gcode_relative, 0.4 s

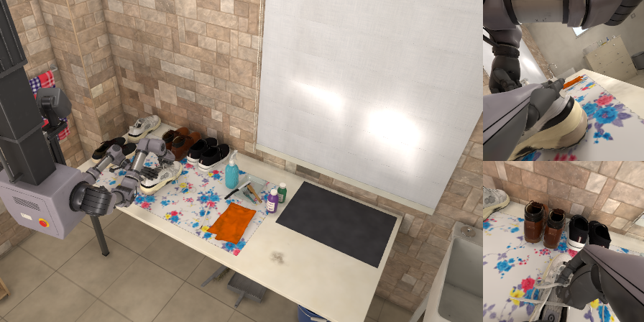R 666 -133 869, -8 33 -94, 90 -37 -21, 0, tips 15 41 123, 21 52 123, 5 45 63, -12 43 56, -28 40 51. L 550 -62 788, -14 -48 -87, -3 88 -48, 30, tips 56 -103 74, 30 -143 97, 5 -153 102, -20 -145 97, -44 -122 85. Base. Camera -801 -1124 2333, 73 25 -64, 35 -94 2

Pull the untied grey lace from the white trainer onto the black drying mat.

T1 G91 G1 X1.2 Y0.9 Z11.7 A0.5 B-0.2 C0.4 S0.0
T2 G91 G1 X0.0 Y0.0 Z0.0 A0.0 B0.0 C0.0 S14.9
T2 M100 (index) 0.1 -0.9 -0.7
